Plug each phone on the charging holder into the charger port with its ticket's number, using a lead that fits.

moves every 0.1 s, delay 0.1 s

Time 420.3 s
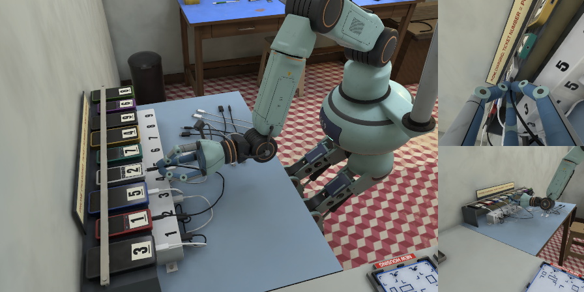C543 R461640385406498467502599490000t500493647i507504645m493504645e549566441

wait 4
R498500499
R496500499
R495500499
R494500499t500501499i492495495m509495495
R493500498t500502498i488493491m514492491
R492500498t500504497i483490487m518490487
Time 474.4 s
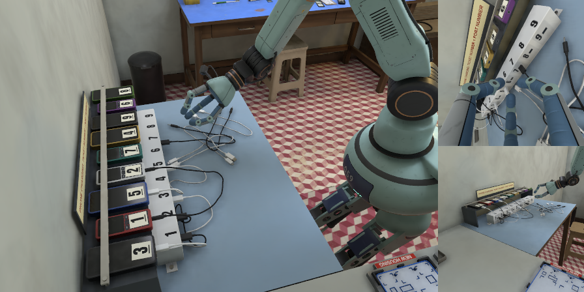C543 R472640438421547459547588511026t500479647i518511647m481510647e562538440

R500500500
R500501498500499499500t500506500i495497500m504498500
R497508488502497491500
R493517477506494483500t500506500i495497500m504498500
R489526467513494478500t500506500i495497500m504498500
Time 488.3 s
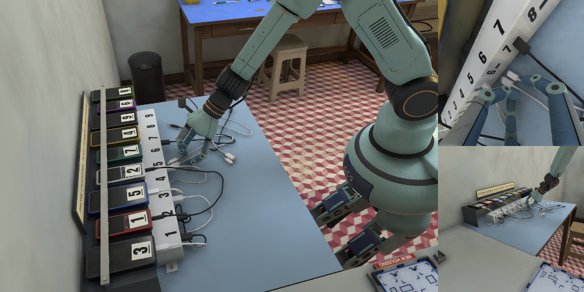C543 R467660418442577472569564534031t500509634i526515647m473516646e554543428

Rt500501498
hold
Rt500502497
Rt500502497
Rt500502497
Rt500501497
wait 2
R494500498t500500498
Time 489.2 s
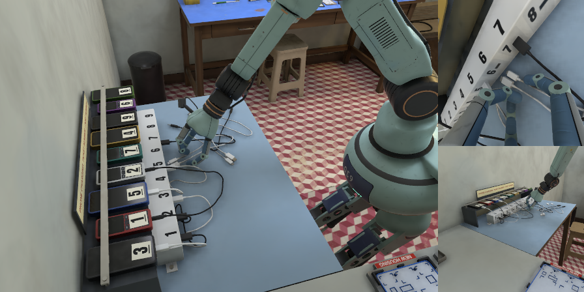C543 R467660418442577472569564534037t500512628i529517646m470517646e554543428

R489501496
R488503495
R491504496t500501498
R494504497
R496503498
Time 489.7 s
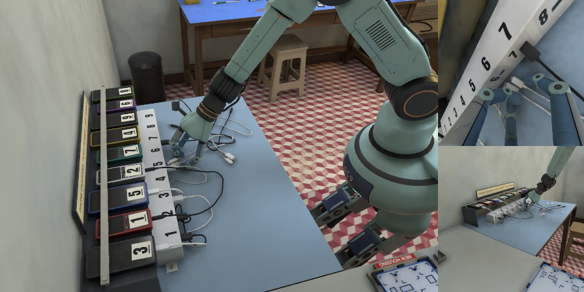C543 R462662416443577472569564534037t500512625i529517646m470517646e552545427

R498502499
hold
Rt500500501i501501500m500500501
Ri501502501m500500502
Rt500500501i495498501m505498501
Rt500499502m505498502
Rm505499501
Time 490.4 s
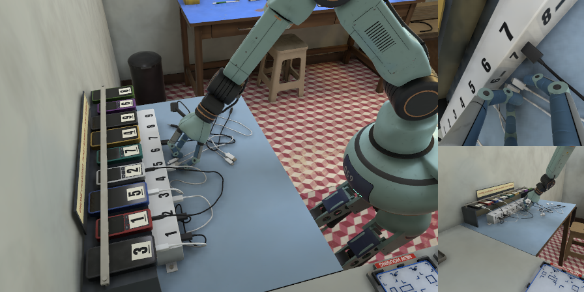C543 R462662416442577472569564534034t500513625i527516647m473515647e551546427

Rm506499501
Rt500501498m507499500
Rt500500498m506499500
Ri499500501m504499500
Rt500500498m503500500
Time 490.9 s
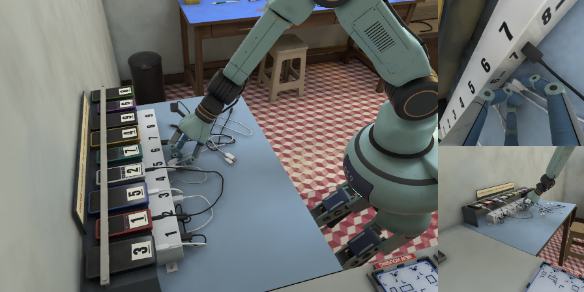C543 R462662416442577472569564534027t500512625i524514647m480513648e551546427

Rm504500500
hold
Rm504499500
Ri499501500
Rt500500501
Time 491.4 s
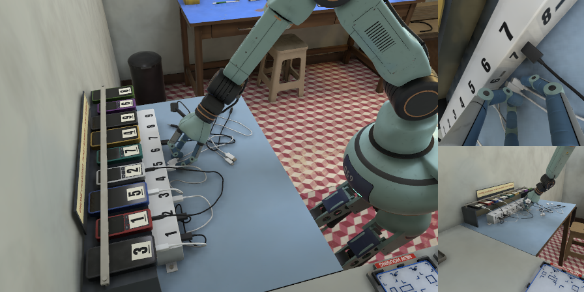C543 R462662416442577472569564534026t500512623i524514648m482512649e551546427

hold
Rt500500501m503500499
R501500500t500500501
R503500501t500500502
R505500501
R508499502t500500502
R511499503
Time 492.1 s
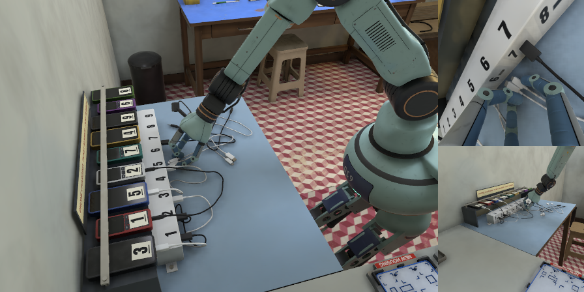C543 R463662416442577472569564534026t500512626i525514648m482512649e552545427

R513500504t500500499
R513500503t500499499i498499500m503499500
R514500503
R514500503t500500499
R514500503t500501498
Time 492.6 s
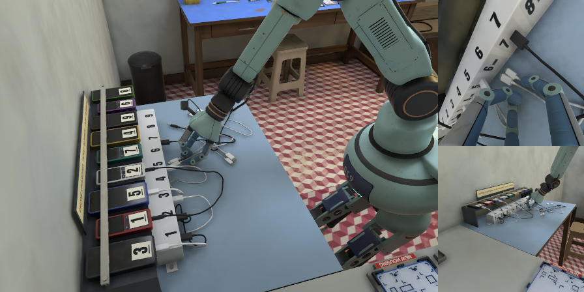C543 R470662418442577472569564534022t500512626i523514648m486512649e555542428

R513500502
R511500501
R508501501
R505501501
Rt500500501
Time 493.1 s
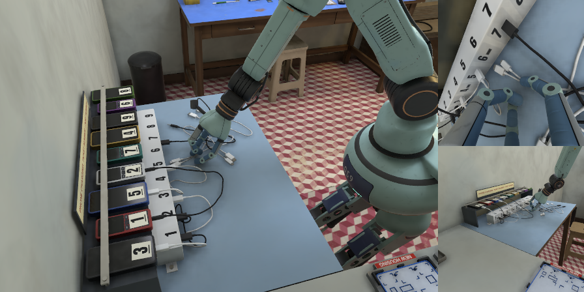C543 R476662419442577472569564534022t500513624i522513648m487511649e557540428

hold
Rt500500501
Rt500499501
Rt500499502
R499499500
R499496500
R495493499t500501498
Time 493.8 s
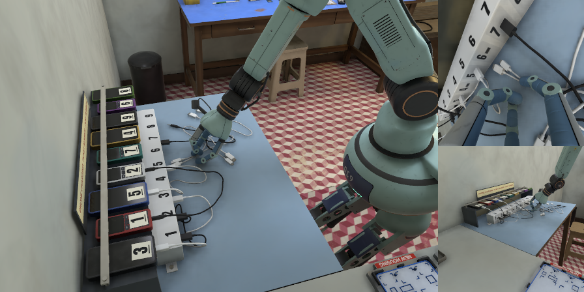C543 R476662419442577472569564534021t500512627i522513648m487511649e557540428

R490490497t500500498
R490492497
Rt500500498
hold
hold
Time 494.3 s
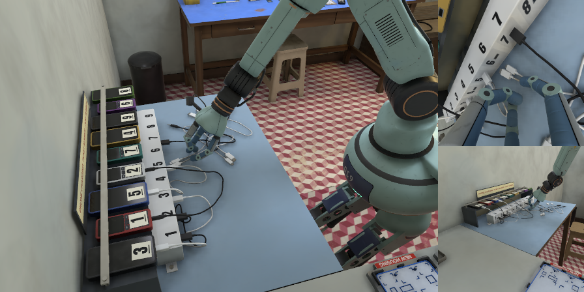C543 R473659418442577472569564534021t500512625i522513648m487511649e558539428

Ri496498499m503497498
Ri496497501m502496498
Rt500500501i496497501m500497498
Ri495497500
Ri493496499m498500500
Rt500500501i493496498
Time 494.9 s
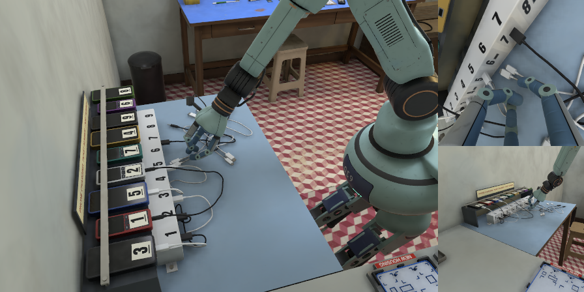C543 R473659418442577472569564534016t500512624i518510649m488508646e558539428

Rt500500502i493496498
hold
Rt500500502
hold
Rt500500499
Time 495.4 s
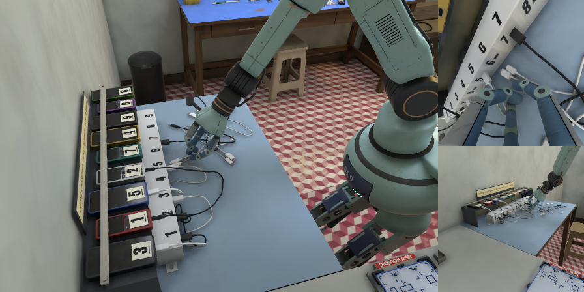C543 R473659418442577472569564534010t500512627i509505647m487508647e558539428

Rt500499499
hold
R498500500t500500499
R491502501497502500500t500501498
R482504502495505499500
R477504502494506498500
R477504502494507498500
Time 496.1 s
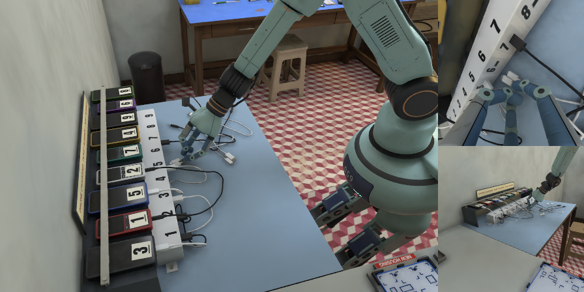C543 R468660419442576471571565527010t500513624i509505647m487508647e556541428

R478504503495507498500
R479504503495506498500t500500501
R487502502
Rt500499501
R500499500t500499502
